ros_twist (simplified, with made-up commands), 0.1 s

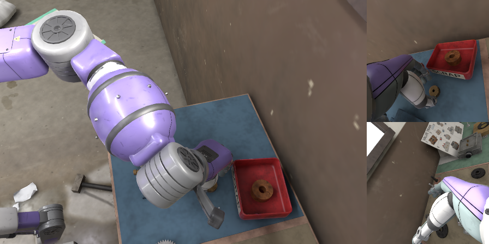R 467 -353 270, 88 37 -29, 26 -90 -36, 96, tips 15 -12 123, 21 106 124, 4 106 125, -13 107 122. L 594 -74 37, 0 0 -100, -82 -57 0, 40, tips 15 -20 124, 23 -75 125, 6 -75 125, -10 -40 66. Camera 471 -280 611, 16 52 -84, 96 -28 1

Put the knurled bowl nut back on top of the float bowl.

right_twist: {linear: {x: 0.000, y: 0.000, z: 0.000}, angular: {x: 0.00, y: 0.00, z: 0.00}}
right_gripper: {position: 0.096}
right_thumb: {thumb_x: 0.000, thumb_y: 0.000, thumb_z: 0.000}
right_index: {index_x: 0.000, index_y: 0.000, index_z: 0.000}
right_middle: {middle_x: 0.000, middle_y: 0.000, middle_z: 0.000}
right_ring: {ring_x: 0.000, ring_y: 0.000, ring_z: 0.000}
left_twist: {linear: {x: 0.003, y: -0.004, z: -0.059}, angular: {x: 0.00, y: 0.00, z: 0.00}}
left_gripper: {position: 0.029}
left_thumb: {thumb_x: 0.003, thumb_y: -0.081, thumb_z: -0.023}
left_index: {index_x: 0.000, index_y: 0.043, index_z: -0.013}
left_middle: {middle_x: 0.000, middle_y: 0.033, middle_z: -0.013}
left_ring: {ring_x: 0.000, ring_y: 0.000, ring_z: -0.027}
